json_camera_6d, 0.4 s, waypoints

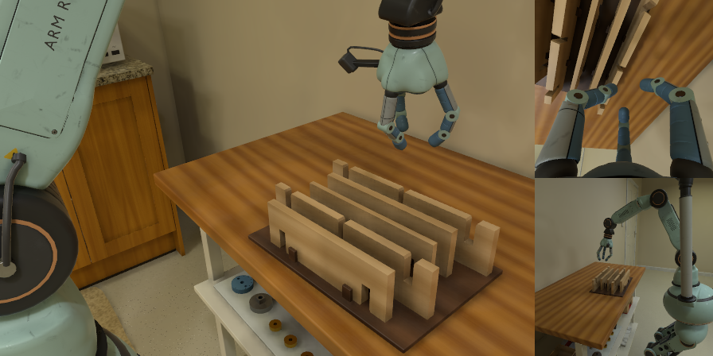R 216 -65 701, 17 78 60, 81 -46 37, 43, tips 0 -19 147, 30 17 147, -30 17 147. Base. Camera 1315, -7 -88 -46
{"arm": {"position": [0.216, -0.065, 0.701], "rotation": [-0.566, -0.420, 0.710, 0.808, -0.457, 0.373], "gripper": 0.043, "thumb": [0.000, -0.019, 0.147], "index": [0.030, 0.017, 0.147], "middle": [-0.030, 0.017, 0.147]}, "base": [0.000, 0.000, 0.000]}

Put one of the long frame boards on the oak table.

{"arm": {"position": [0.230, -0.026, 0.748], "rotation": [-0.607, -0.325, 0.725, 0.791, -0.339, 0.510], "gripper": 0.043, "thumb": [0.000, -0.019, 0.147], "index": [0.030, 0.017, 0.147], "middle": [-0.030, 0.017, 0.147]}, "base": [0.000, 0.000, 0.000]}
